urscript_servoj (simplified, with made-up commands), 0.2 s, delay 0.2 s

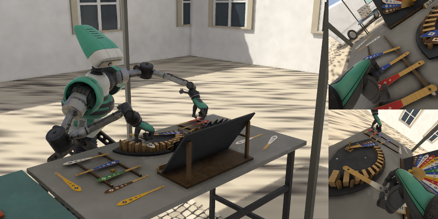R joints -7 61 29 128 91 -80 -16, 386 -290 95, -9 11 -99, 73 69 1, 9, tips 18 29 107, 18 62 108, 6 43 68, -10 41 61, -22 40 55. L joints 107 57 -113 78 125 -44 -33, 606 274 37, -8 -11 -99, -76 65 -1, 17, tips 17 -25 106, 17 -70 107, 6 -43 74, -10 -40 66, -22 -39 59. Torso joints 204. Base. Camera 778 -1952 757, -16 95 -28, 99 17 -1
right: servoj([-0.1304, 1.0570, 0.5006, 2.2281, 1.5890, -1.3980, -0.2840])
right: rq_move(232)
right: set_thumb([0.018, 0.029, 0.107])
right: set_index([0.018, 0.062, 0.108])
right: set_middle([0.006, 0.043, 0.068])
right: set_ring([-0.010, 0.041, 0.061])
right: set_little([-0.022, 0.040, 0.055])
left: servoj([1.8724, 0.9971, -1.9646, 1.3653, 2.1744, -0.7668, -0.5748])
left: rq_move(211)
left: set_thumb([0.017, -0.025, 0.106])
left: set_index([0.017, -0.070, 0.107])
left: set_middle([0.006, -0.043, 0.074])
left: set_ring([-0.010, -0.040, 0.066])
left: set_little([-0.022, -0.039, 0.059])
set_torso([0.204])
set_base([0.000, 0.000, 0.0000])

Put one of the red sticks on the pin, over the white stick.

right: servoj([0.4382, 1.1478, -0.1702, 2.1807, 1.6560, -1.3160, -0.3408])
right: rq_move(241)
right: set_thumb([0.018, 0.031, 0.105])
right: set_index([0.019, 0.058, 0.106])
right: set_middle([0.006, 0.043, 0.069])
right: set_little([-0.021, 0.040, 0.055])
left: servoj([1.8731, 0.9973, -1.9640, 1.3652, 2.1752, -0.7676, -0.5749])
left: rq_move(210)
left: set_ring([-0.010, -0.040, 0.065])
left: set_little([-0.021, -0.039, 0.058])
set_base([0.000, 0.000, -0.0002])
